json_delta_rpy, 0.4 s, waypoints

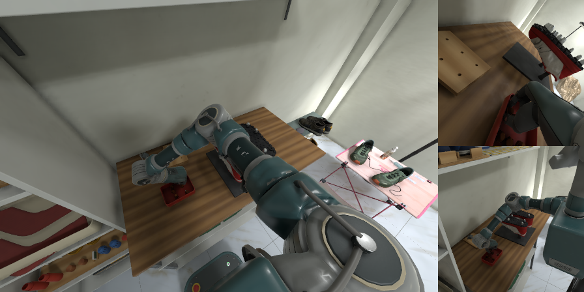R 506 -47 28, 0 -1 -100, 2 -100 1, 4, tips 16 33 124, 17 59 125, 6 45 62, -10 43 56, -22 42 51. Base. Head -30 49. Camera 122 -41 677, 57 -33 -76, -50 -87 0

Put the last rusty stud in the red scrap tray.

{"arm": {"position": {"x": -1.0, "y": -0.3, "z": -4.6}, "rotation": {"roll": 0.0, "pitch": 0.0, "yaw": 0.3}, "grip": 0.00, "thumb": {"thumb_x": 2.1, "thumb_y": 12.9, "thumb_z": -4.0}, "index": {"index_x": 1.4, "index_y": -13.6, "index_z": -4.7}, "middle": {"middle_x": 0.0, "middle_y": 0.0, "middle_z": -0.1}, "ring": {"ring_x": -0.1, "ring_y": 0.2, "ring_z": -0.3}, "little": {"little_x": 0.6, "little_y": -0.8, "little_z": 0.7}}}
